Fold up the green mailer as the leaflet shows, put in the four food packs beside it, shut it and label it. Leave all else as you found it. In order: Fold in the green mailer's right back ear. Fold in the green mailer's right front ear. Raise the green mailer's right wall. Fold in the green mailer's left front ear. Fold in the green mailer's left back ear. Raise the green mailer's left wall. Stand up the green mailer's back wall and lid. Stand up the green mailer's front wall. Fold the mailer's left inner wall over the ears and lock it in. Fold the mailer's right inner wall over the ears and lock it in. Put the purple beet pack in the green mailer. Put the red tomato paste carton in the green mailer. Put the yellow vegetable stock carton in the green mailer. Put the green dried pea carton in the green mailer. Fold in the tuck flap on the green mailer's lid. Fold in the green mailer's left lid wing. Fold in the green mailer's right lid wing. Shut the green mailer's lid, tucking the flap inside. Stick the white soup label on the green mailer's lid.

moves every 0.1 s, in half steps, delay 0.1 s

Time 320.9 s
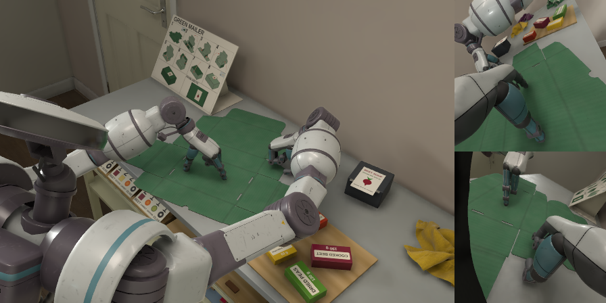C539 R554767550494598484415504553001t524529633i530552580m508550580e547716445 L488763542502600501404501528083t521514652i522375654m509446593e367746511

R503506505 Lt503485504
Lt503485504
Lt503485504
Lt503484504
hold
R501508506 Li502516504
R498508506 Lt503484504
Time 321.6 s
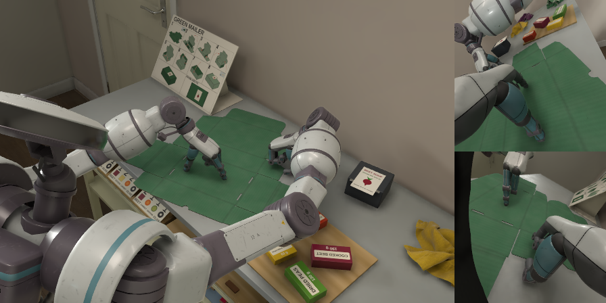C539 R554767550494598484415504553001t524529633i530552580m508550580e547716445 L487763543501600501404501528082t521513652i522375654m509446593e367746512

R494508508
R491508511 Li502516503
R487508513 Lt503484504
R486510514
R487512513 Lt503483504
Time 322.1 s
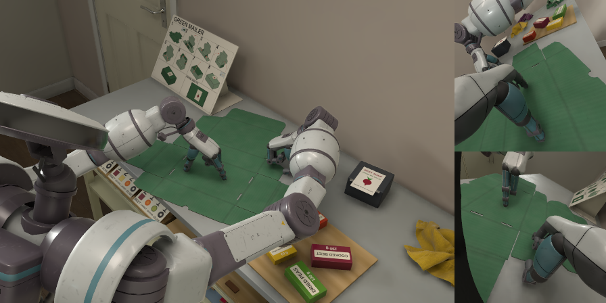C539 R553767550494598483415504553004t523526635i530552580m508550580e547716445 L488763542502600501404501529082t521513652i521376654m509446593e367746512

R488512511 Lt503482504
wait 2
Rt501504498
hold
R488512511 Lt503483504
R487502513 Lt503484504
R487492513
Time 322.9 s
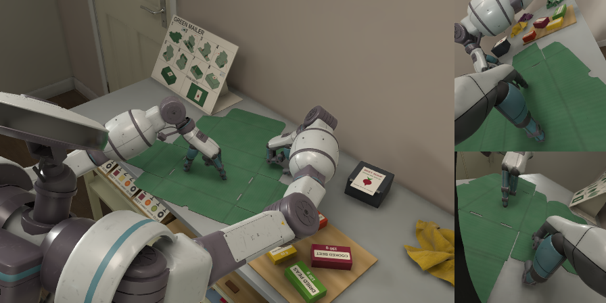C539 R552766551494598483415504553006t523525635i530552580m508550580e546716445 L487763542501600501404501529082t521513652i521375654m509446593e367746512

R485480516 Lt503485503
R482470516
R475464518 Lt502485503
R470464522 Lt502486503i503515503
R463468527 Lt502487503
